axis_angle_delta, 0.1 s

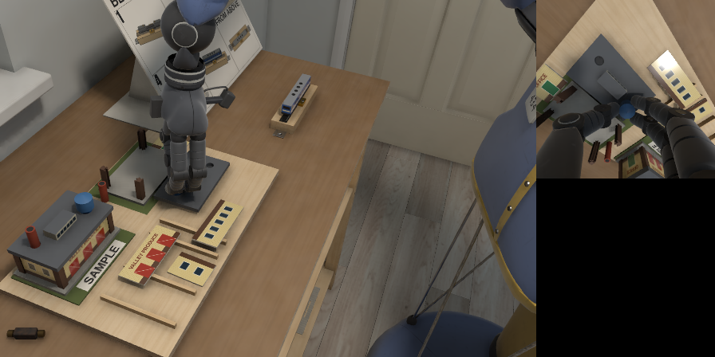R 716 6 59, 9 12 -99, -45 89 6, 15, tips 0 -20 176, 15 18 178, -15 17 178. Camera 562 670 667, 0 -74 -67, -100 -6 6

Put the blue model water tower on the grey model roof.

position: 0.2 0.3 -0.1; rotation: -0.79 0.62 0.00 4.4; gripper: 0.1; thumb: 0.0 0.7 -0.2; index: 0.0 -0.5 -0.2; middle: 0.0 -0.5 -0.2
